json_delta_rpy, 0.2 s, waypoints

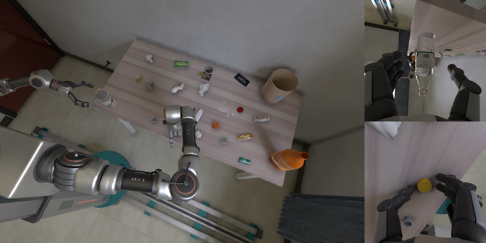R 419 -486 18, 0 0 -100, -93 -36 0, 46, tips 0 -32 145, 23 31 146, 0 31 146, -23 102 129. L 436 33 107, 14 -87 -48, 99 16 0, 98, tips 0 59 145, 23 -57 147, 0 -57 147, -23 -57 147. Base. Camera 136 -627 1005, 32 11 -94, 30 -95 -1

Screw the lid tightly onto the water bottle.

{"right": {"position": {"x": 1.0, "y": 0.2, "z": -2.0}, "rotation": {"roll": 0.1, "pitch": -0.1, "yaw": 0.0}, "grip": 0.18, "thumb": {"thumb_x": 0.0, "thumb_y": 12.2, "thumb_z": 0.0}, "index": {"index_x": 0.0, "index_y": -11.9, "index_z": 0.0}, "middle": {"middle_x": 0.0, "middle_y": -11.9, "middle_z": 0.0}, "ring": {"ring_x": 0.0, "ring_y": 0.0, "ring_z": 0.1}}, "left": {"position": {"x": 0.2, "y": -0.2, "z": 0.0}, "thumb": {"thumb_x": 0.0, "thumb_y": 0.3, "thumb_z": -0.4}, "index": {"index_x": 0.0, "index_y": -0.3, "index_z": 0.0}, "middle": {"middle_x": 0.0, "middle_y": -0.3, "middle_z": 0.0}, "ring": {"ring_x": 0.0, "ring_y": -0.3, "ring_z": 0.0}}, "base": {"forward": 0.0, "left": -0.1, "turn_left": 0.0}}
